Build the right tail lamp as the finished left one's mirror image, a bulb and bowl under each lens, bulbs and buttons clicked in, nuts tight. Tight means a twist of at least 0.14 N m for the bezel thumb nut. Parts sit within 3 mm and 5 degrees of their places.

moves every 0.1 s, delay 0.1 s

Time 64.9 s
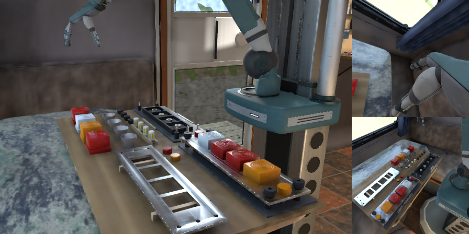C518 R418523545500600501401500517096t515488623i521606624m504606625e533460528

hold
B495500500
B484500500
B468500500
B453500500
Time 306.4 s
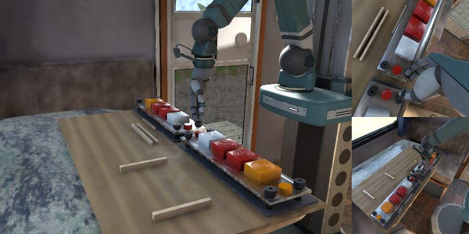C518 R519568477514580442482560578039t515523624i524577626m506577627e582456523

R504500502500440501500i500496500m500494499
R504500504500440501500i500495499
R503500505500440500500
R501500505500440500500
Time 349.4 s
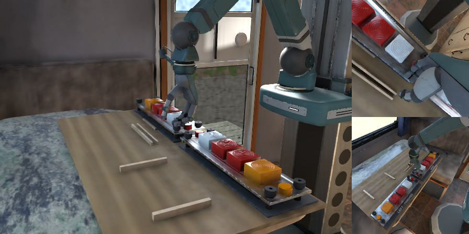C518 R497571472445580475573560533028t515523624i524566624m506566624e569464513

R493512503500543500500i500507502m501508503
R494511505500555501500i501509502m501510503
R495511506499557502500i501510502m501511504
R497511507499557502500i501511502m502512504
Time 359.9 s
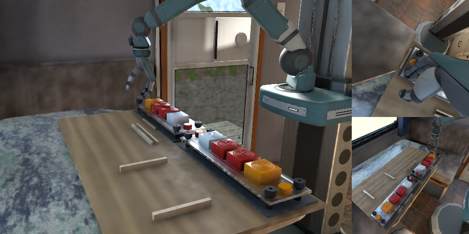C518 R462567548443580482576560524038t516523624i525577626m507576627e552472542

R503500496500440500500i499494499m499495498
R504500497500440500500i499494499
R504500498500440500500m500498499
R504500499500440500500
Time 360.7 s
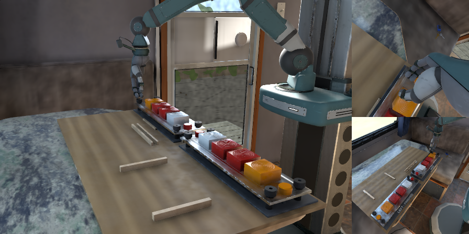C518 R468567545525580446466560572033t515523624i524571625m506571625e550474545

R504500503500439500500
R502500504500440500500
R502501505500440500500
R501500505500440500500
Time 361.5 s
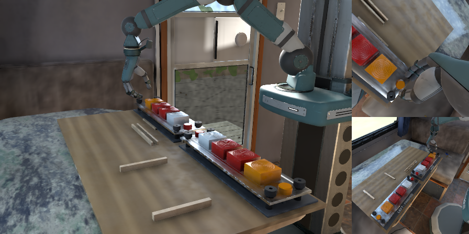C518 R470567552550580533433560456033t515523624i524570625m506571625e545479544

R496500503500439500500
R496500502500440500500
R495500501500440500500
R495500500500440500500
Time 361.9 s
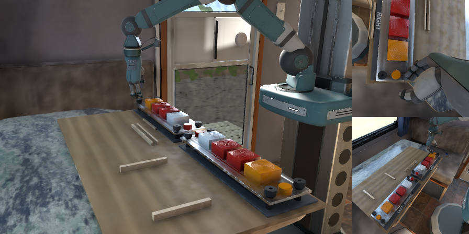C518 R467567554508580560489560421033t515523624i524570625m506571625e545478542

R496500499500440500500
R496500498500440500500
R496500497500439500500
R497500497500439499500
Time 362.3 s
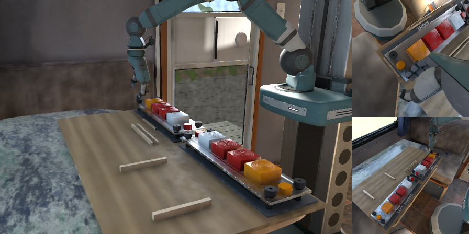C518 R463568553460580545552560440032t515523624i524570625m506571625e548475541

R498499496500443500500
R499500497500464500500
hold
R499500500500498500500
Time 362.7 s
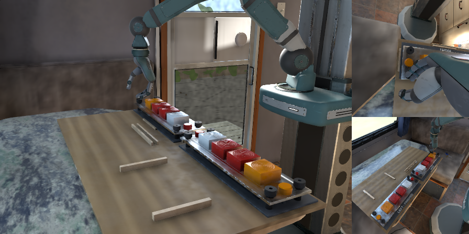C518 R462567550441580512578560484032t515523624i524570625m506571625e551473541

hold
R500501500
R499505500
R499510501500504500500
R500508503500524500500
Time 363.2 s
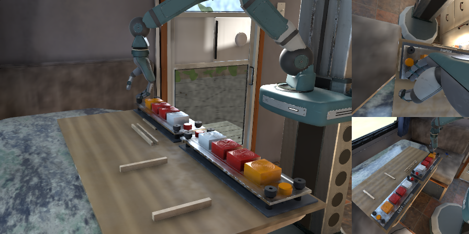C518 R462568550441580512578560484032t515523624i524570625m506571625e550473541

R501504504500545500500
R501504504500557500500m500502501
R503504504500561500500i501503501m500502502
R504503504500562500500m500503502
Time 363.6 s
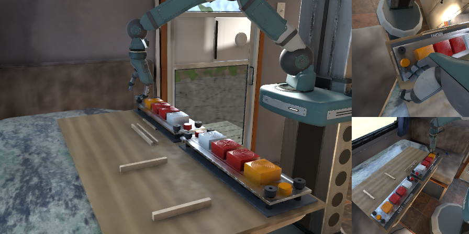C518 R463569552455580540560560447030t515523624i523568625m506569624e548475541

R504503503500562500500i501504501
R505504502500561500500
R506504501500560500500i501505501m500504502
R506504500500561500500m501505502
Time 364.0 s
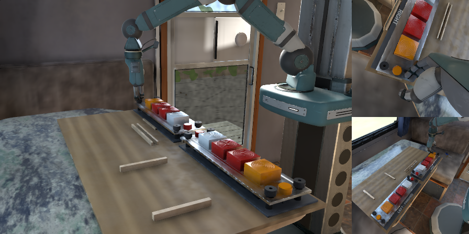C518 R466569554501580560499560420030t516523624i524568625m506568625e545478541

R505504499500561500500i501506501
R505504497500561500500m501506501
R505504496500561499500i501507501
R504504495500561499500m500507502
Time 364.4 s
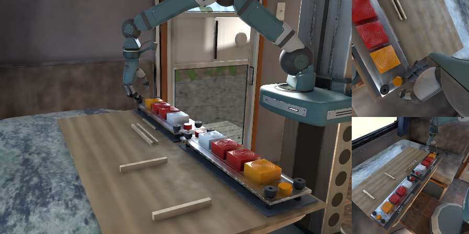C518 R469569553541580544445560442030t516523624i524568625m507568625e544479543

R502504495500561499500
R501504494500561500500i501508501
R500504494500561500500m500507502
R499504495500561499500
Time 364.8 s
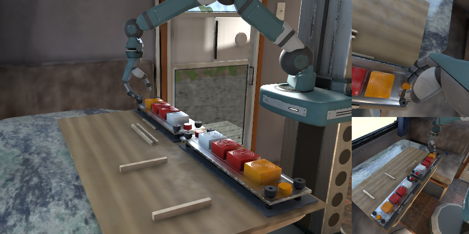C518 R471569549559580491421560512030t516523624i524569625m506569625e546478545

R497504495499560499500i501508501
R496504496500561499500m501507502
R496504496500561499500
R495505498500561499500m501507502
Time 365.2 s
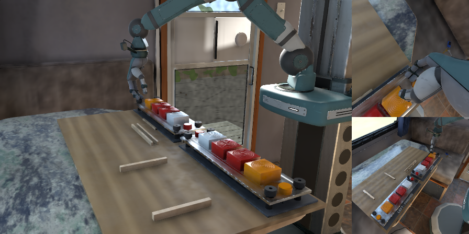C518 R469569545532580449457560567031t516523624i523570625m506570625e549475545

R494505499500561500500i502508501m501507502
R494505500500561500500
R494505501500561500500
R495505502500561499500m501508502
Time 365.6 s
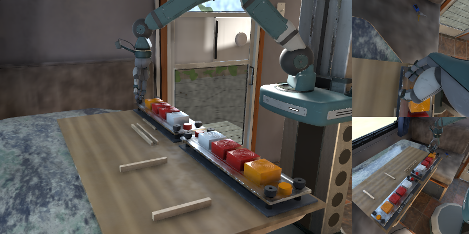C518 R465569545482580442523560577031t516524624i524570625m506570625e551473544

R495505503500561499500
R496505504500561500500i501508502
R497504505500557500500
R499500504500537500500m500507502
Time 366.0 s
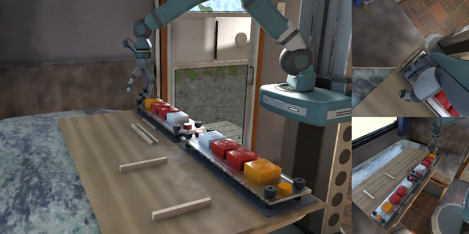C518 R462569547445580475573560533032t516524624i524571625m507571625e551473542

R500496502500512500500i501507501m500506502
R502496500500480500500
R502498497500455500500m500502500
R502499496500443500500i500499499m500495498
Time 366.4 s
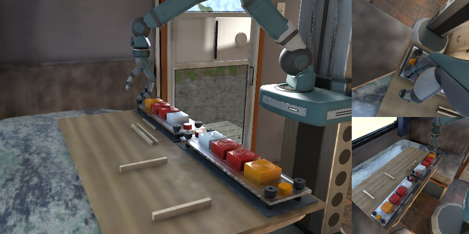C518 R462568548441580487578560517038t516523624i525576627m507577627e552472542

R503500496500440500500i500496499m500494498
R504500497500440500500i499494499
R504500498500439500500
R505500499500439500500m500499500
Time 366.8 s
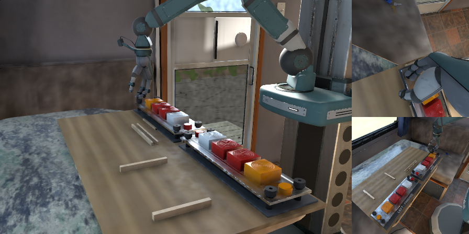C518 R464568545470580448540560569034t515523624i524573626m507572625e552472543

R505500499500439500500
R505500500500440500500i500499500
R504500502500440500500
R504500503500440500500
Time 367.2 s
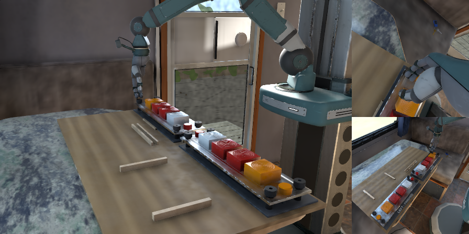C518 R468567545520580443474560575033t515523624i524571626m507571625e550474545

R504500503500440501500
R503500504500440501500
R502500505500440500500
R500500505500440500500
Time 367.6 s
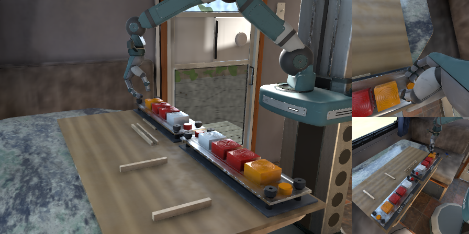C518 R471568548556580478426560530032t515523624i524570626m507571625e547477545

R500500504500440500500
R499500504500440500500
R498500504500440500500
R497500504500440500500
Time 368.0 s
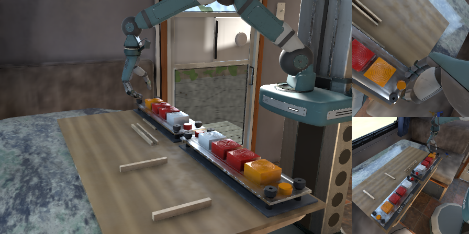C518 R471568551553580527429560464032t515523624i524570626m507571625e545479544

R496500503500440500500
R495500502500439500500
R495500501500439500500
R496500500500440500500
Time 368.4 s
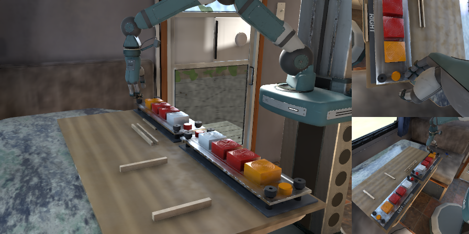C518 R467568554514580558481560422032t515523624i524570626m507571625e545478542

R496500499500440499500
R496500498500440499500
R496500497500440500500
R497500497500440500500
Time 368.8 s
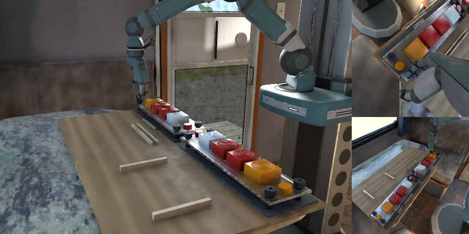C518 R464568553465580549546560435032t515523624i524570626m507571625e548476541

R497499496500444500500
R498500497500463500500
hold
hold
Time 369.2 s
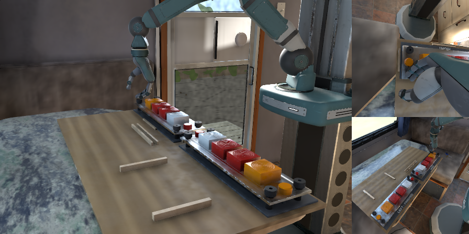C518 R462568550441580513578560482032t515523624i524570626m507571625e550473541

R500500500500500500500
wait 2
R499505501
R499510501500504500500
R500508502500524500500
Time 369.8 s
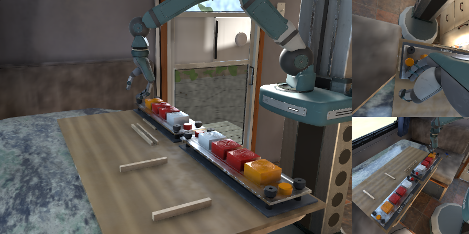C518 R462568550441580512578560484032t515523624i524570626m507571625e550473541

R501505504500546500500i500501500
R502504504500558500500i500502500
R503504504500560500500i500503500
R503504504500561500500
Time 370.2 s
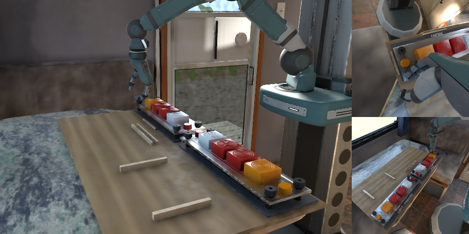C518 R463569553455580540560560447030t515523624i524568625m507569625e548476541

R504504503500562500500m499503501
R505504502500561501500i501504500
R505504501500561501500i501504501m499504502
R505504500500561500500
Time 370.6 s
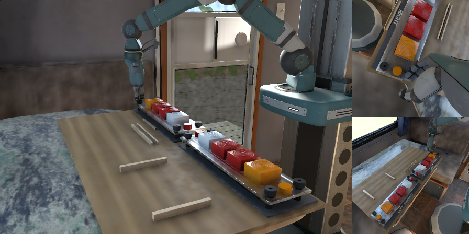C518 R466570554501580560499560420030t516523624i523569625m506568625e545478541

R505504499500562500500
R504504498500561500500m500505501
R504504497500561500500i501505501
R503504496500561499500
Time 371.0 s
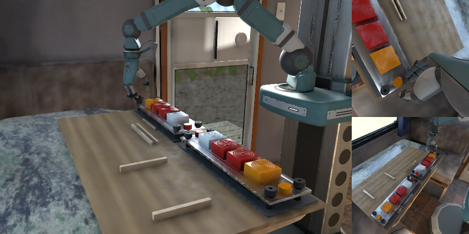C518 R470570552545580539439560448030t516523624i524569625m506569625e544479543

R502504496500561499500i501506501m500505502
R501504495500561499500m500506502
R500504495500561500500
R499504495500561500500i501507501
